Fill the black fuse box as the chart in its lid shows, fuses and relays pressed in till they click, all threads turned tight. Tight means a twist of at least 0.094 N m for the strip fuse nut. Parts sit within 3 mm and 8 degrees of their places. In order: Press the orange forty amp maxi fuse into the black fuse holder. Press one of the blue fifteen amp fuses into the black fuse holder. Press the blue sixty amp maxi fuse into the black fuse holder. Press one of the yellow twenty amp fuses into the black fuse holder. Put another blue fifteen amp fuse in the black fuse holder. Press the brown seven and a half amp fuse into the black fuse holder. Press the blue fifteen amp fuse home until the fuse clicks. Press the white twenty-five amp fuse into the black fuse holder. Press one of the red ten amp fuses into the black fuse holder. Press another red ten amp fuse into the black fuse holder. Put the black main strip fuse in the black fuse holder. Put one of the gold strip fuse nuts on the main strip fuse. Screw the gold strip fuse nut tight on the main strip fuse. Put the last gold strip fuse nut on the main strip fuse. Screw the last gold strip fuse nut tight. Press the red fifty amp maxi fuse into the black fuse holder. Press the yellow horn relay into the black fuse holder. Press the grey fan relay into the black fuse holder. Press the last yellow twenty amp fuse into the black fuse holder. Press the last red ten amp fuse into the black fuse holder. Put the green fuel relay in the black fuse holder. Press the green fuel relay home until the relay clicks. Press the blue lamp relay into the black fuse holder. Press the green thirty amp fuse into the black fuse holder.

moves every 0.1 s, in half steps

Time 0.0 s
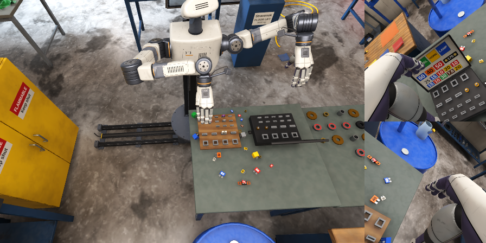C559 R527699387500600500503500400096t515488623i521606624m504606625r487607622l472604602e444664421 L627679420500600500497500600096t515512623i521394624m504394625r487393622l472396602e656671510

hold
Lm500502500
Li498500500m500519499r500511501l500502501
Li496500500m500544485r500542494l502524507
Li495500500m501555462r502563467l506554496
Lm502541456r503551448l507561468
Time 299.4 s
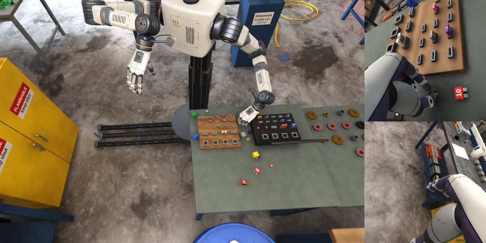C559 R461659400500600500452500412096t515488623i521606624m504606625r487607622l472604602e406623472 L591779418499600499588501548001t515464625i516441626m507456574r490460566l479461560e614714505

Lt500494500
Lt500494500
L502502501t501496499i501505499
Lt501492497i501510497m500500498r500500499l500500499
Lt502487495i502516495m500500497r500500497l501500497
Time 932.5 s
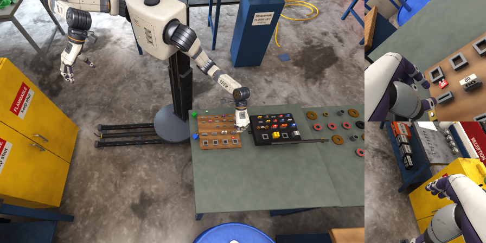C559 R388659417500600500432500427096t515488623i521606624m504606625r487607622l472604602e353623501 L576765397500600495492505600007t515469625i515437626m506456574r490460566l479461560e536728493

hold
hold
hold
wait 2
L503500500 B502499500
L507500501 B503498500
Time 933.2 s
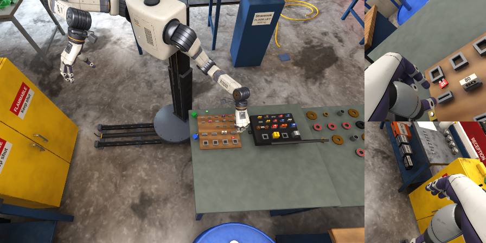C559 R388658417500600500432500427096t515488623i521606624m504606625r487607622l472604602e353623501 L577765397500600495492505600007t515469625i515437626m506456574r490460566l479461560e536728493

L511500499 B504496500
L514500499 B505495500
L517498501 B506493500
R498500499 L520498501 B507492500
L524500502 B509492500
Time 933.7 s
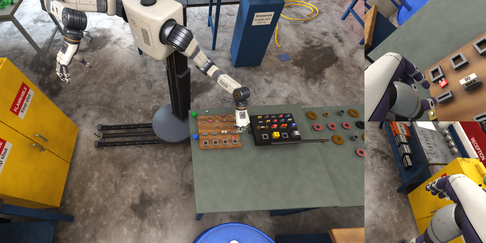C559 R383658417500600500432500427096t515488623i521606624m504606625r487607622l472604602e349623501 L577765397500600495492505600007t515469625i515437626m506456574r490460566l479461560e535728492

L527500499 B510491500
L527500499 B510490500
L528500500 B510489499
L531500503 B510489499
L534498503 B512489500
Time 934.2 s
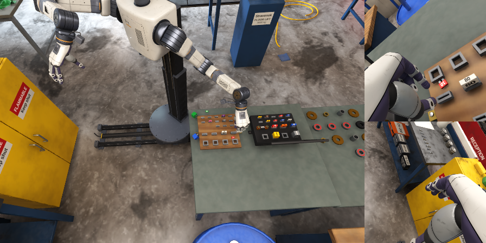C559 R375658417500600500432500427096t515488623i521606624m504606625r487607622l472604602e341623500 L577765397500600495492505600007t515469625i515437626m506456574r490460566l479461560e531726490

L533500501 B512489500
L531502497 B511488500
L531500500 B511488500
L531498503 B512489500
L531500503 B511489499
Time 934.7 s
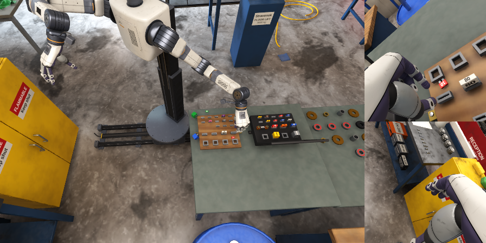C559 R366658417500600500432500427096t515488623i521606624m504606625r487607622l472604602e332623500 L576765397500600495492505600007t515469625i515437626m506456574r490460566l479461560e528723487

L530500499 B510489499
L526500500 B509491500
L524500499 B508492500
L523500501 B507493500
L520500501 B507493500
